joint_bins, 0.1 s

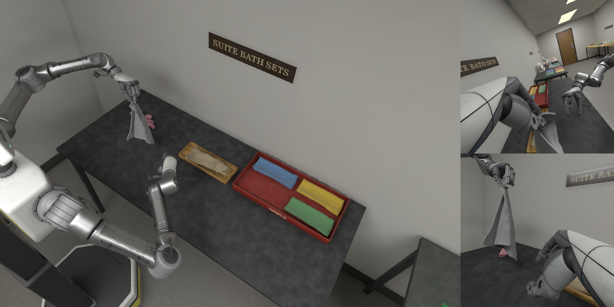R joints 15 61 -36 125 40 -21 53, 576 -184 193, 16 66 -73, 88 23 41, 27, tips 14 21 134, 16 81 136, 7 47 80, -11 43 71. L joints 83 53 -59 85 134 -58 -27, 673 46 418, -22 -42 -88, -30 89 -35, 0, tips 17 -41 135, 18 -57 136, 7 -48 68, -11 -46 60. Torso joints 782. Base. Camera -66 -941 1433, 56 31 -77, 54 -84 6

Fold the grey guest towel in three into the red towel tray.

129 128 127 127 135 132 130 66 128 128 128 128 128 128 128 128 128 128 128 128 127 127 130 126 130 122 123 0 128 129 129 128 128 128 128 128 128 128 128 128 128 128 128 128
